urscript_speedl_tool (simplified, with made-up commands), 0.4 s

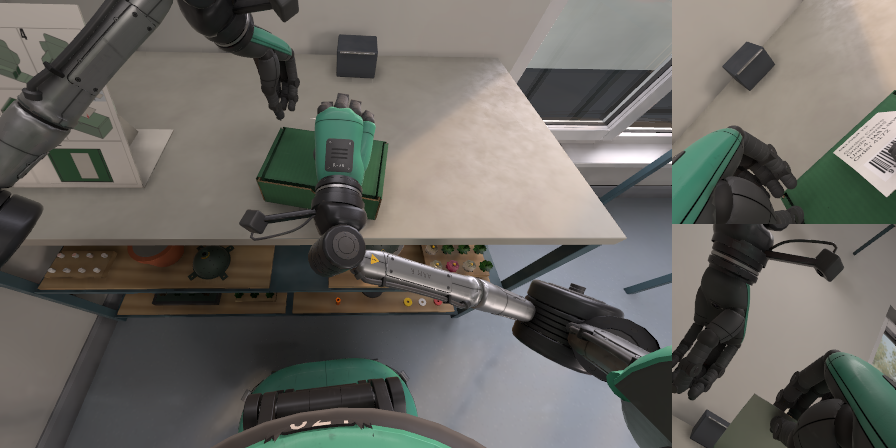R 2 256 349, 5 43 90, 3 -90 43, 0, tips 16 45 123, 21 56 125, 3 55 124, -12 52 121, -27 54 110. L -88 275 420, 5 99 -9, -38 -6 -92, 15, tips 15 -32 125, 21 -62 125, 4 -62 126, -12 -63 122, -27 -65 109. Base. Head -6 46. Camera 1205, 2 85 53, 100 -2 0

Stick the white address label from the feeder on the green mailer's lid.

right: speedl(in_tool([0.001, -0.002, -0.001, 0.00, 0.00, 0.00]), a=5)
right: rq_move(255)
right: set_thumb([0.000, 0.000, 0.000])
right: set_index([0.000, 0.000, 0.000])
right: set_middle([0.000, 0.000, 0.000])
right: set_ring([0.000, 0.000, 0.000])
right: set_little([0.000, 0.000, 0.000])
left: speedl(in_tool([0.000, 0.001, -0.001, 0.00, 0.00, 0.00]), a=5)
left: rq_move(213)
left: set_thumb([0.000, 0.000, 0.000])
left: set_index([0.000, 0.000, 0.000])
left: set_middle([0.000, 0.000, 0.000])
left: set_ring([0.000, 0.000, 0.000])
left: set_little([0.000, 0.000, 0.000])
set_base([0.000, 0.000, 0.000])
set_head([0.00, 0.00])
